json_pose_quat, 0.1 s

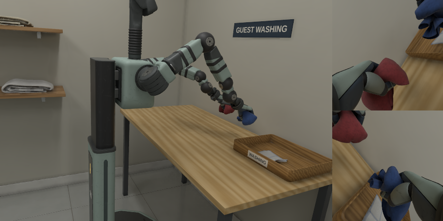R 616 -213 172, 27 0 -96, 96 2 27, 5, tips 14 34 102, 19 52 105, 3 52 105, -11 51 102. L 650 -20 172, 29 -8 -95, -92 25 -30, 6, tips 15 -33 102, 19 -53 106, 2 -49 105, -11 -46 103. Base. Camera -342 -1198 548, 42 87 -26, 90 -42 6
{"right": {"position": [0.616, -0.213, 0.172], "rotation": [0.095, 0.693, 0.708, 0.095], "gripper": 0.005, "thumb": [0.014, 0.034, 0.102], "index": [0.019, 0.052, 0.105], "middle": [0.003, 0.052, 0.105], "ring": [-0.011, 0.051, 0.102]}, "left": {"position": [0.650, -0.020, 0.172], "rotation": [0.095, -0.601, 0.784, -0.120], "gripper": 0.006, "thumb": [0.015, -0.033, 0.102], "index": [0.019, -0.053, 0.106], "middle": [0.002, -0.049, 0.105], "ring": [-0.011, -0.046, 0.103]}, "base": [0.000, 0.000, 0.000]}

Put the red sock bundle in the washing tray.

{"right": {"position": [0.615, -0.212, 0.172], "rotation": [0.096, 0.693, 0.708, 0.095], "gripper": 0.000, "thumb": [0.018, 0.064, 0.083], "index": [0.016, 0.030, 0.095], "middle": [0.004, 0.040, 0.099], "ring": [-0.010, 0.046, 0.100]}, "left": {"position": [0.650, -0.020, 0.173], "rotation": [0.095, -0.601, 0.784, -0.121], "gripper": 0.000, "thumb": [0.018, -0.065, 0.082], "index": [0.016, -0.027, 0.094], "middle": [0.004, -0.037, 0.099], "ring": [-0.011, -0.044, 0.102]}, "base": [0.003, -0.009, 0.000]}
